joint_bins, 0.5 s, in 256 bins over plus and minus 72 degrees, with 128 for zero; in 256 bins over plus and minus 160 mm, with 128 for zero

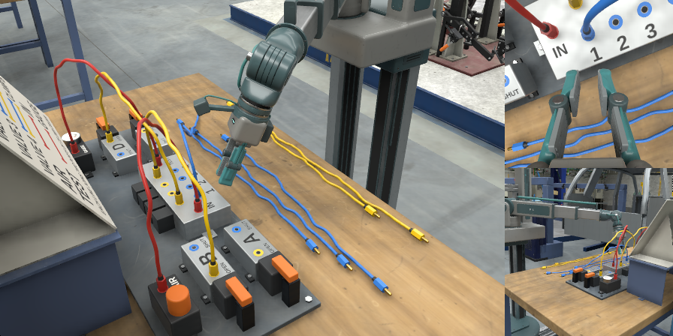R joints -40 88 129 124 -21 -75 63, 689 427 97, 40 -12 -91, -34 -94 -3, 20. Torso joints 700. Camera 1053 1130 633, -43 -71 -55, -85 53 -3

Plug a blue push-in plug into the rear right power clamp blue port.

137 132 136 136 165 97 109 65 128
